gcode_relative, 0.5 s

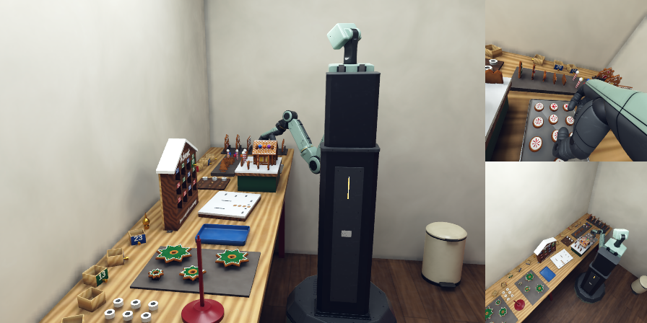R 395 440 959, -21 12 -97, 51 86 0, 26, tips 22 25 129, 22 88 130, 8 52 89, -13 49 80. Base. Camera -2058 178 1611, 95 16 -28, 16 -99 -2

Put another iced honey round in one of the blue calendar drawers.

G91 G1 X0.1 Y0.2 Z-37.7 A0.0 B0.0 C0.0 S25.9
